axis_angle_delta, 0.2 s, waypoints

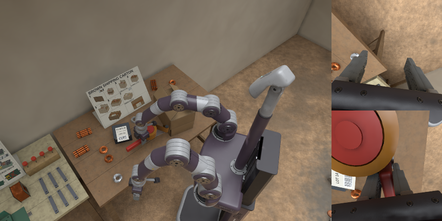R 528 -52 149, 6 2 -100, -88 48 -4, 26. L 400 272 232, 12 2 -99, -23 97 -1, 75. Base. Camera 92 664 1494, 22 -58 -78, -94 -35 -1

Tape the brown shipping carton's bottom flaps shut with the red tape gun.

right position: 0.0 0.0 12.0; rotation: 0.18 -0.98 0.07 6.1; gripper: 1.5
left position: -0.1 0.0 0.0; rotation: 0.87 -0.49 0.09 0.3
base: 0.0 0.0 0.0
